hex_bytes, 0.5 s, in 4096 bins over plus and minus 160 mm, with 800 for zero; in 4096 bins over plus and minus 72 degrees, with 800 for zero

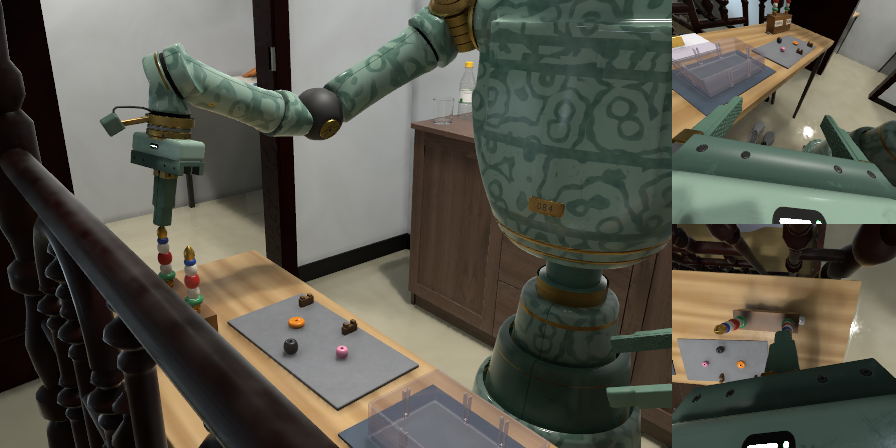R -263 314 837, -14 98 -17, -80 -1 60, 0. L 336 422 599, -84 37 39, 43 2 90, 110. Base. Camera 497, 0 36 93, 100 1 0

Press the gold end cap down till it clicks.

7AF7FD65B7FA8357FEA5F800800800800800800000800800800
